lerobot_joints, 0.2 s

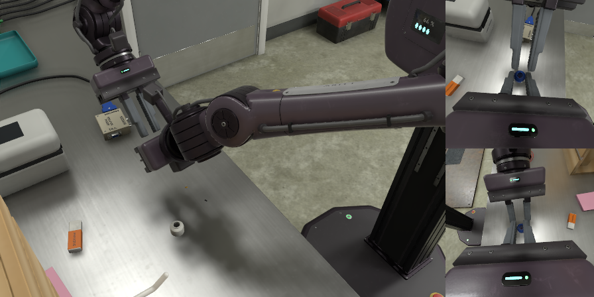R joints 96 46 -104 61 -69 52 21, 592 -233 134, -4 71 -70, 100 5 0, 14. L joints 96 -4 -120 58 -17 28 92, 593 -217 89, 7 -70 -71, -99 -11 0, 24. Torso joints 715. Camera 797 323 653, -39 -59 -70, -83 55 0
{"right_j1.pos": 96.4, "right_j2.pos": 45.6, "right_j3.pos": -104.2, "right_j4.pos": 61.3, "right_j5.pos": -68.7, "right_j6.pos": 51.9, "right_j7.pos": 20.6, "right_grip.pos": 13, "left_j1.pos": 96.0, "left_j2.pos": -4.4, "left_j3.pos": -120.3, "left_j4.pos": 57.6, "left_j5.pos": -17.5, "left_j6.pos": 27.9, "left_j7.pos": 92.2, "left_grip.pos": 22, "t1.pos": 714.9}

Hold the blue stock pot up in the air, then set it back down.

{"right_j1.pos": 101.5, "right_j2.pos": 44.8, "right_j3.pos": -110.3, "right_j4.pos": 57.6, "right_j5.pos": -71.8, "right_j6.pos": 57.5, "right_j7.pos": 16.7, "right_grip.pos": 13, "left_j1.pos": 92.9, "left_j2.pos": -3.6, "left_j3.pos": -119.3, "left_j4.pos": 60.3, "left_j5.pos": -17.9, "left_j6.pos": 17.9, "left_j7.pos": 95.3, "left_grip.pos": 0, "t1.pos": 715.4}
